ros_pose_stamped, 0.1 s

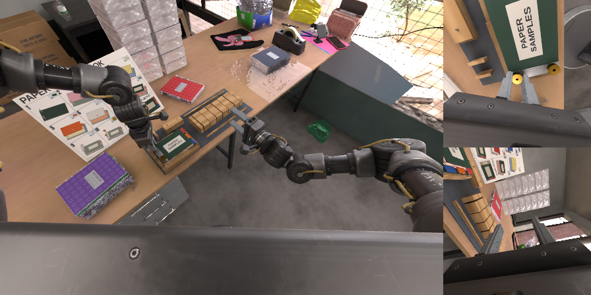R 554 -33 936, 73 68 0, 0 0 100, 60. L 484 286 837, 0 0 -100, -96 -27 0, 19. Base. Camera 118 2 1427, 52 1 -85, 2 -100 0
right_pose: {position: {x: 0.5535, y: -0.0330, z: 0.9362}, orientation: {x: 0.283, y: 0.647, z: 0.648, w: 0.283}}
right_gripper: {position: 0.0601}
left_pose: {position: {x: 0.4838, y: 0.2856, z: 0.8374}, orientation: {x: 0.798, y: -0.603, z: 0.000, w: 0.001}}
left_gripper: {position: 0.0194}
base: {forward: 0.0000, left: 0.0000, turn_left: 0.000}

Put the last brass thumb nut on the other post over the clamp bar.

right_pose: {position: {x: 0.5540, y: -0.0327, z: 0.9348}, orientation: {x: 0.284, y: 0.648, z: 0.648, w: 0.283}}
left_pose: {position: {x: 0.4848, y: 0.2846, z: 0.8363}, orientation: {x: 0.590, y: -0.807, z: -0.001, w: 0.001}}
left_gripper: {position: 0.0005}
